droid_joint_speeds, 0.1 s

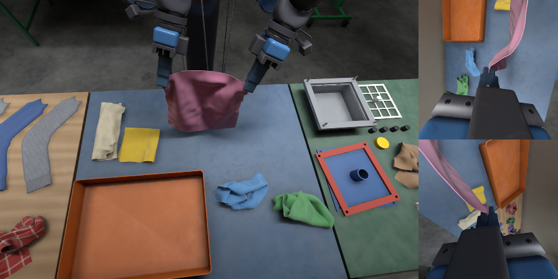R joints -39 -8 132 -30 -104 -58, 406 -90 303, 52 -21 -83, 84 -4 54, 6. L joints -1 -13 137 19 -98 -87, 409 140 300, 41 -32 -85, -90 0 -44, 2. Torso joints 840. Base. Camera 738 10 704, -39 5 -92, 0 100 6

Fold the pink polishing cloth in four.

[-0.02, -0.02, 0.01, -0.01, 0.01, -0.08, 1.00, -0.01, -0.01, 0.04, -0.04, -0.03, 0.03, 1.00, 0.000, 0.000, 0.000, 0.00]
